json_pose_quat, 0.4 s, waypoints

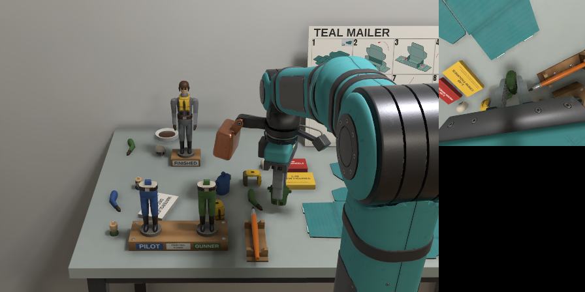R 452 -262 52, 0 0 -100, -53 85 0, 20. Base. Camera -282 534 718, 67 -58 -46, -65 -76 0
{"arm": {"position": [0.452, -0.262, 0.052], "rotation": [0.000, -0.275, 0.961, 0.001], "gripper": 0.020}, "base": [0.000, 0.000, 0.000]}

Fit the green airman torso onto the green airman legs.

{"arm": {"position": [0.461, -0.175, 0.137], "rotation": [-0.001, -0.349, 0.937, 0.000], "gripper": 0.000}, "base": [0.001, 0.000, 0.000]}
